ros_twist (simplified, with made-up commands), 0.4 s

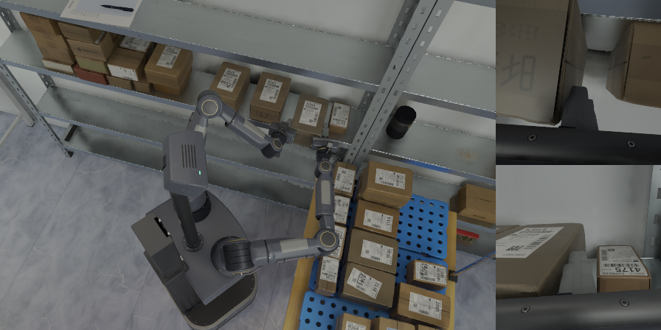R 724 44 1129, 69 72 4, 72 -70 1, 0. L 607 153 1133, 84 42 -34, -47 88 -6, 0. Base. Camera -188 -537 2583, 31 38 -87, 80 -60 2

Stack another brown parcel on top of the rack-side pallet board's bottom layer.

right_twist: {linear: {x: -0.013, y: -0.009, z: -0.001}, angular: {x: 0.00, y: 0.00, z: 0.00}}
right_gripper: {position: 0.000}
left_twist: {linear: {x: -0.011, y: -0.010, z: 0.001}, angular: {x: 0.00, y: 0.00, z: 0.00}}
left_gripper: {position: 0.000}
cmd_vel: {linear: {x: 0.000, y: 0.000}, angular: {z: 0.000}}
